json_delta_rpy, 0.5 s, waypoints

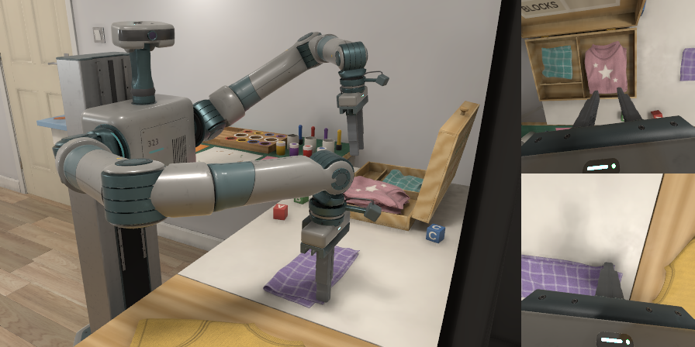R 677 -168 15, 0 0 -100, 1 -100 0, 0. L 559 315 179, 9 8 -99, 10 -99 -7, 43. Base. Camera 980 -897 549, -49 80 -33, 85 52 -1

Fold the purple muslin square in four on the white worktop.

{"right": {"position": {"x": -21.9, "y": -10.0, "z": 31.5}, "rotation": {"roll": 0.9, "pitch": -0.3, "yaw": 0.0}, "grip": 0.23}, "left": {"position": {"x": 0.3, "y": -0.2, "z": -0.1}}}
